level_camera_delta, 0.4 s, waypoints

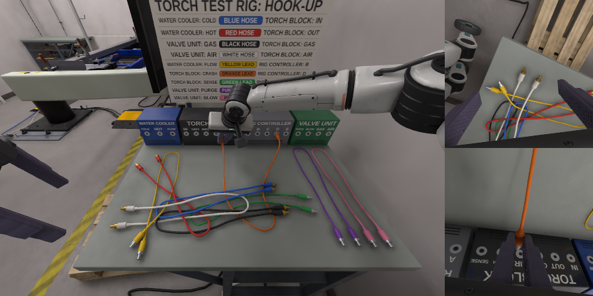R 1 383 493, -16 85 50, -99 -12 -11, 13. L -339 304 176, 17 98 12, -56 0 83, 128. Base. Head -2 41. Camera 491, 0 65 76, 100 0 0

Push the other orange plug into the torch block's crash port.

R517528554501512501487 L500500500 B500500500
